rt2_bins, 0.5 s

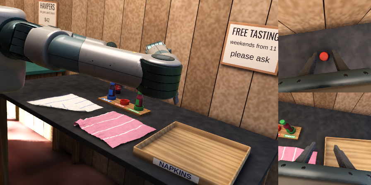R 590 -464 169, 57 0 -82, 0 -100 -1, 72. L 866 59 59, 42 0 -91, 0 -100 0, 54. Base. Camera -372 -988 501, 78 56 -28, 60 -79 12

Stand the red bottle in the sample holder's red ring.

0 128 128 128 128 128 128 112 128 128 127 128 128 128 147 128 128 128
